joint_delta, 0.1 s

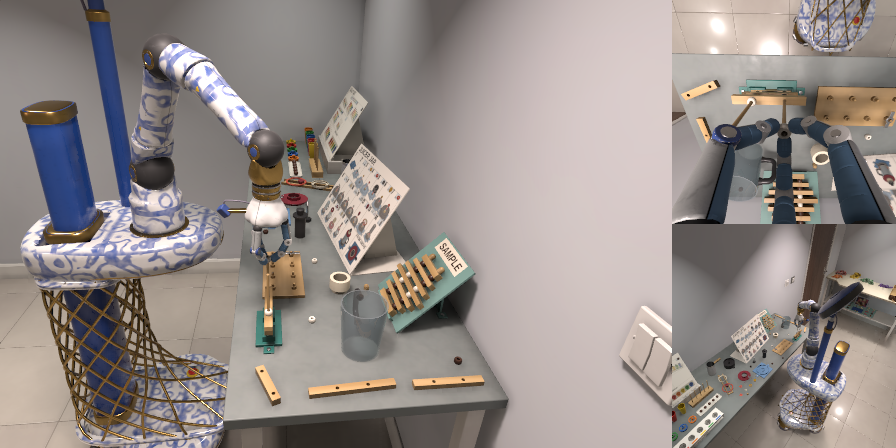R joints 54 21 10 102 -5 58 -103, 365 -322 182, -1 -1 -100, 49 87 -1, 13, tips 0 -14 145, 13 7 146, -12 7 146. Torso joints 572. Base. Camera 371 -1182 701, 15 88 -45, 99 -14 5

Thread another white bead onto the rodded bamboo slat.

R497520497518495463505488t499505498i491499496m513494493 B500500500
